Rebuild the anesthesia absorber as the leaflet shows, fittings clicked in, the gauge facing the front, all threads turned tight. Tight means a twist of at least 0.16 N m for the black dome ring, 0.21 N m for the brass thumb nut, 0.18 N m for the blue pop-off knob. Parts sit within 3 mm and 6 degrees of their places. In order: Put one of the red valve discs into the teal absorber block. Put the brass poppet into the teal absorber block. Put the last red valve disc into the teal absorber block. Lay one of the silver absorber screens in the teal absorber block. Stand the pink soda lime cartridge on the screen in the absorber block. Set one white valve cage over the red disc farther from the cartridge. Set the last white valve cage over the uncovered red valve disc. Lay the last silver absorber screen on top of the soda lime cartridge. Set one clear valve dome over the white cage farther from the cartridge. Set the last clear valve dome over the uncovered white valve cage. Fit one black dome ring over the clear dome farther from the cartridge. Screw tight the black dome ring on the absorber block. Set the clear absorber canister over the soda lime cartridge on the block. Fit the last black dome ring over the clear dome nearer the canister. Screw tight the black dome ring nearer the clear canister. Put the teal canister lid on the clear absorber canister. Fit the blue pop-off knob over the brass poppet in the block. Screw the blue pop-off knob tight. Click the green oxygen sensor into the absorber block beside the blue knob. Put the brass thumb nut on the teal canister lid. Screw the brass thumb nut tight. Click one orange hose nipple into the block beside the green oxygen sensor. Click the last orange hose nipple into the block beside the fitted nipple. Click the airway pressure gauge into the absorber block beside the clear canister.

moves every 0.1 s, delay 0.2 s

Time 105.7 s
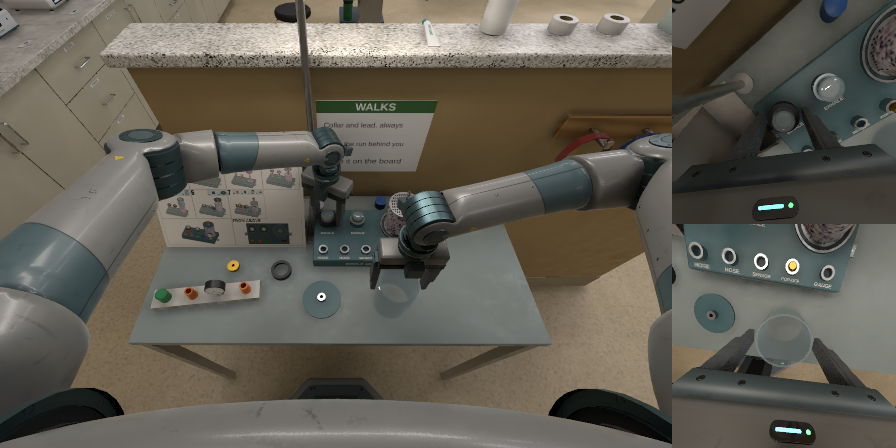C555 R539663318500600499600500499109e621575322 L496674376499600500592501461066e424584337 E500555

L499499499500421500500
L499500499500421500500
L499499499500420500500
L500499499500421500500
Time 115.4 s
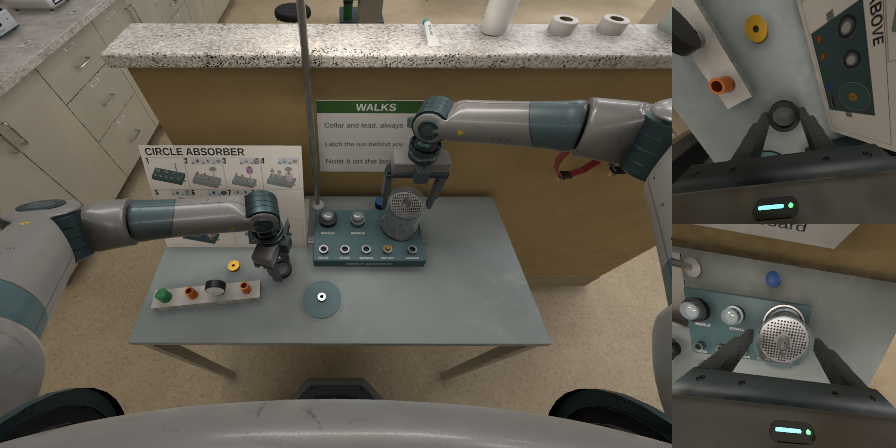C555 R550654372500600500600500499112e618563326 L464684341500600500518500598056e385599314 E500555

R500475499 L523445526499440501500
R500463499 L532454528500438501500
R500459499 L540462530500438500500
R499461498 L548470533501438500500
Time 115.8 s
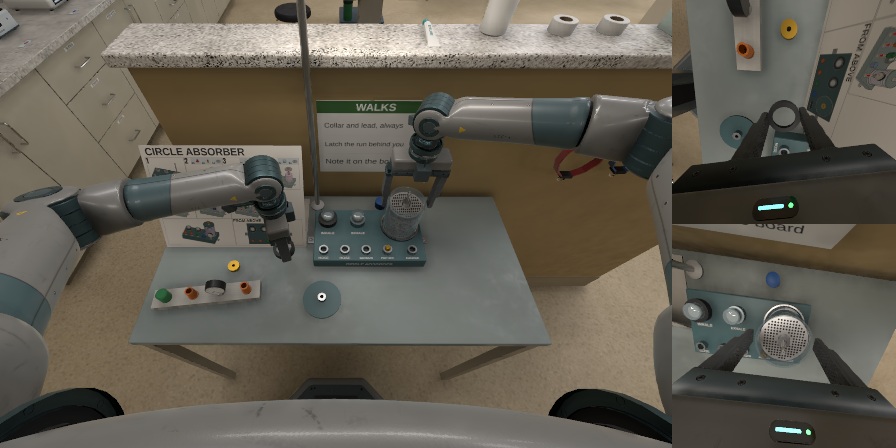C555 R550651372500600500600500497112e619562326 L468666348500600499462501593056e389596318 E500555

R497468495 L554476534501438500500
R491481480 L559482535501438500500
R486494462 L562487536501439500500
R481504445 L562492534501439500500
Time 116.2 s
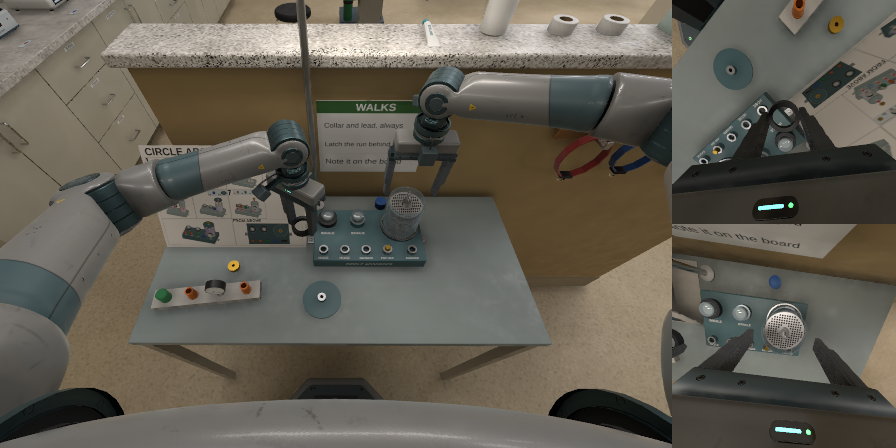C555 R550639372500600500600500497112e620556326 L482656358500600499412501547056e404596326 E500555

R478510436500499500500e503506498 L560496531501438500500
R476516434e498509501 L553502527501438501500
R475522435 L546508523501438500500
R473529438 L537515516501438500500
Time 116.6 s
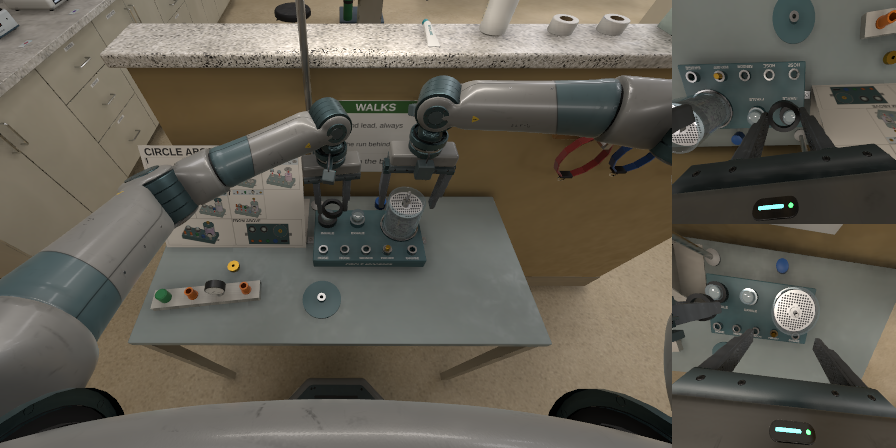C555 R544639358500600500600500497112e621556324 L502653369501600499402500480056e426598332 E500555

R472535441499499500500 L528522510501439500500
R472540445 L518526504501444500500
R472543448499499500460 L509526499501452500500
R475542455500499500460 L504519497501467500500
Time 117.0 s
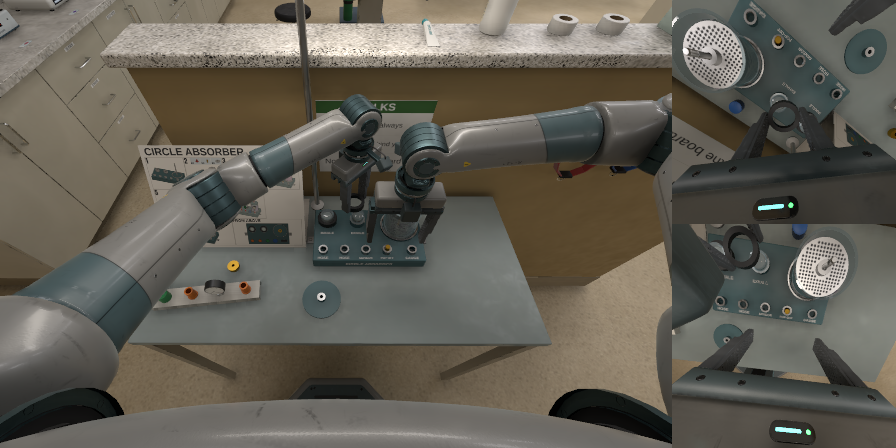C555 R536647338500600501600500498112e618561326 L515656376500600499437500422056e444601331 E500555

R478537463500500500460
R485525476500500500469
hold
L499500499
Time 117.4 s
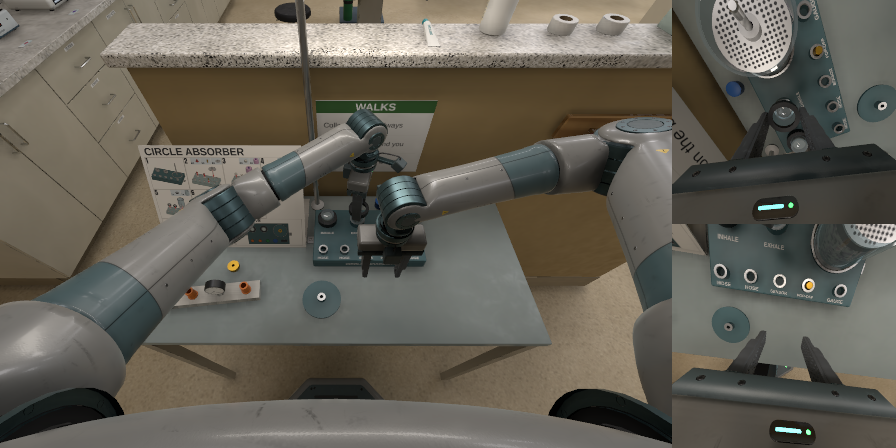C555 R528661323500600500600500499066e610574328 L518663376500600500475501403056e448607328 E500555

hold
hold
hold
hold
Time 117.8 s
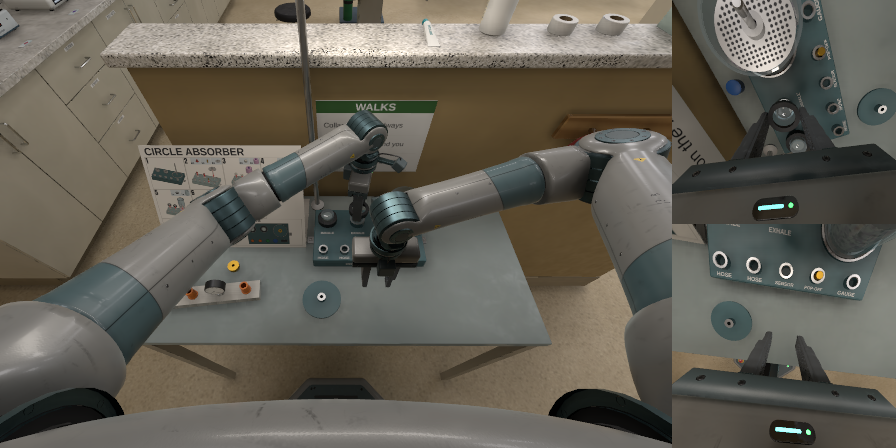C555 R526665320500600500600500499045e608577329 L518664376500600501477501403056e448607328 E500555

hold
hold
hold
L498498499
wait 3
R486504498 L499504499
R472510497 L499509499
R455518497 L498513498
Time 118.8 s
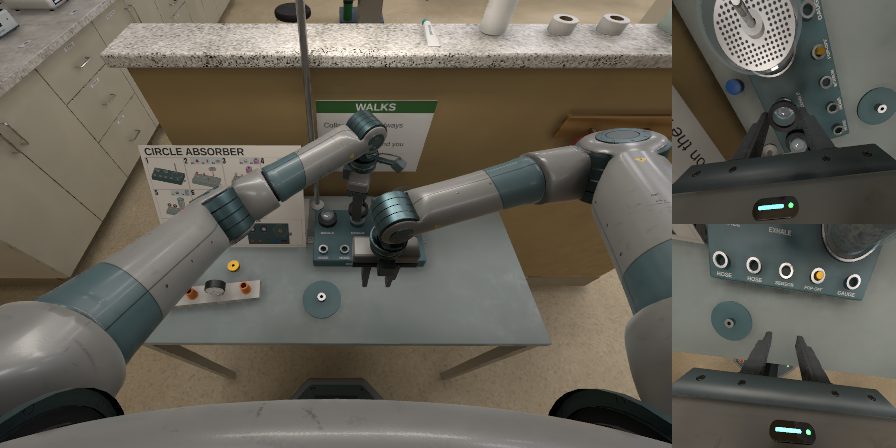C555 R526664320500600500600500499045e608577329 L518664376500600501477501403056e448607328 E500555

R444524497 L498514498
R438527496 L499515499
R437528496e437526508 L499515499
R443525495e443522505 L500515499
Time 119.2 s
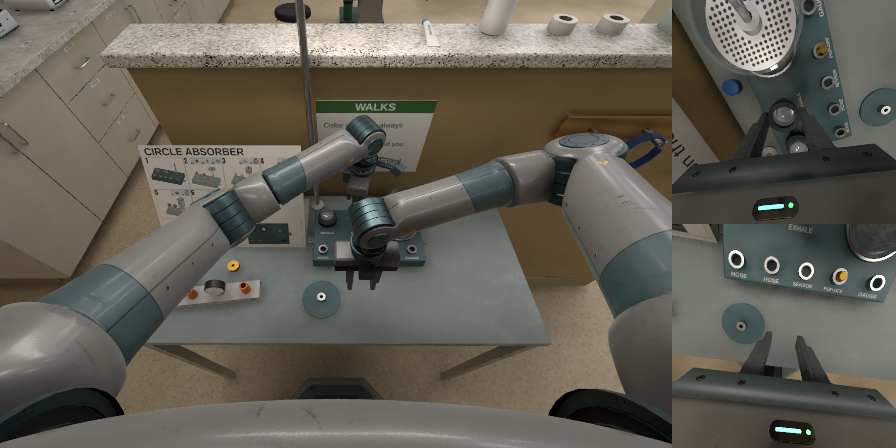C555 R515669320500600500600500499045e596583332 L518667376500600500477500403056e448608327 E500555

R452521496 L500513499500504500500
R468514497 L500509499500524500500
L500505499500548500500
L499502499500566500500
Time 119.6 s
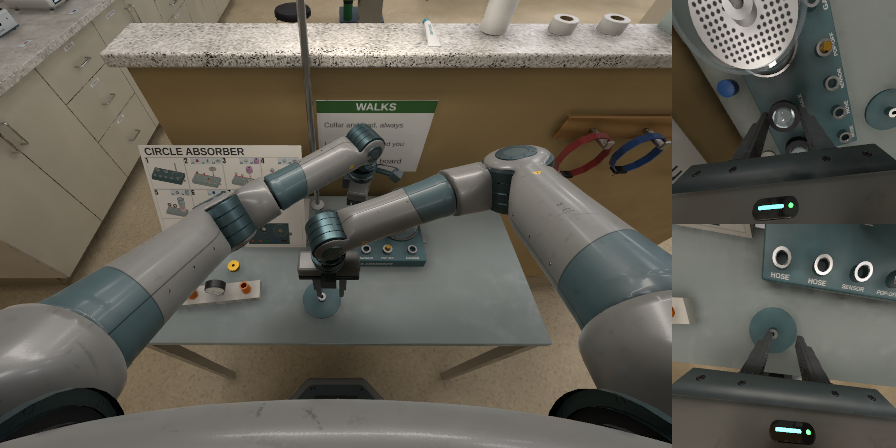C555 R497678319501600500600499499045e577590334 L518672376500600500476500403056e449610326 E500555

L500501498500575500500
R500499499 L500501498500578500500
L500501498500579500500
L500501498500579500500
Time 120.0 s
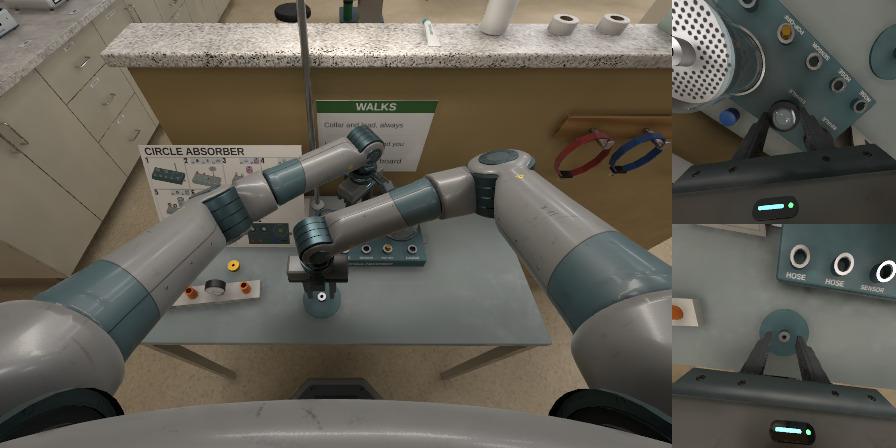C555 R492680319500600500600500499045e573592334 L518673376501600500425501434056e447606329 E500555

L500501498500579500500
L499501498500579500500
L499501498500579499500
L499501498500579500500
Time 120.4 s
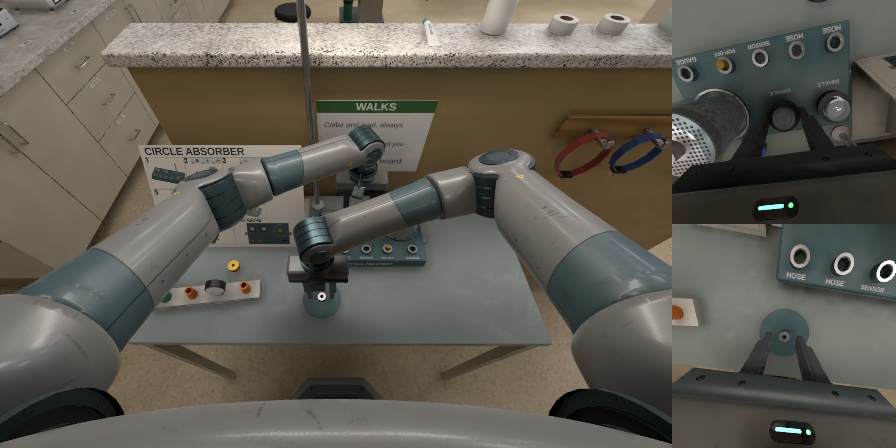C555 R492680319500600500600500499045e573592334 L518673376500600500401500516056e446599332 E500555

L499501498500579500500
L499501498500579500500
L499501498500579500500
L499501498500579500500e502491503
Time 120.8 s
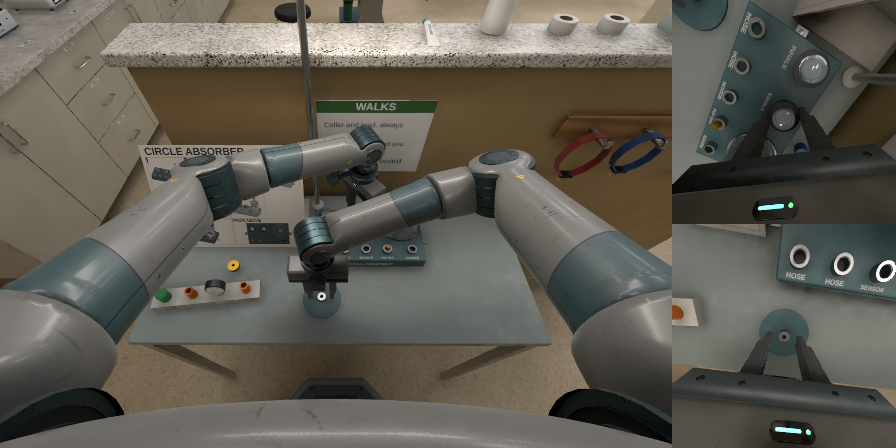C555 R492680319500600500600500499045e573592334 L519673376500600500449500586056e445594335 E500555

L499501498500579500500
L498500498500579500500
L498500498500579500500
L498500498500579500500
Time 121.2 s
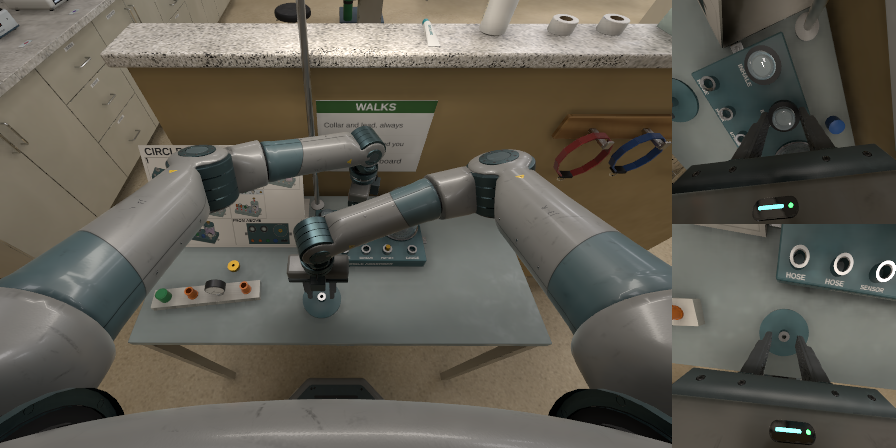C555 R492680319500600500600500499045e573592334 L519674376500600500534500594056e445590336 E500555

L498500498500578500500
L498500499500577500500
L499500499500576500500
L499500499500576500500
